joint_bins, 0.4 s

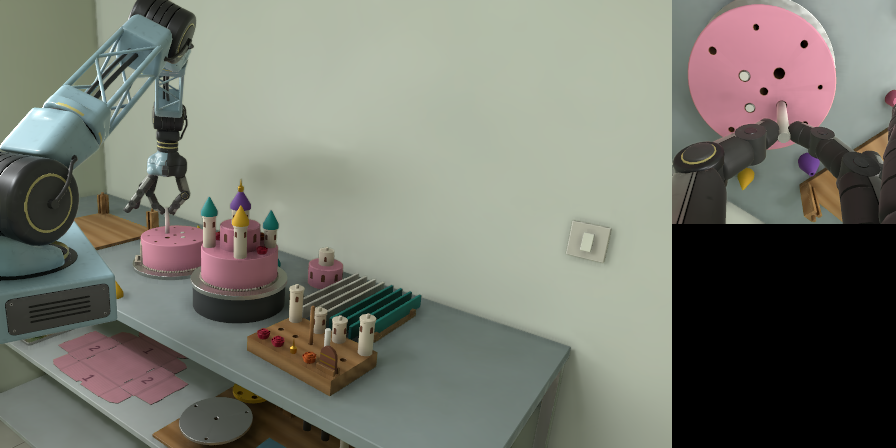R joints -37 53 30 80 -26 54 -83, 508 656 178, -3 3 -100, -91 42 4, 6, tips 0 -16 175, 30 108 170, 0 13 178, -30 95 176. Torso joints 654. Base. Camera -15 -955 658, 56 77 -29, 82 -57 6

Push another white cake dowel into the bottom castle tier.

127 130 127 128 127 127 128 0 128 128 128 128 128 128 128 128 128 128 128 128 128 128 128 128
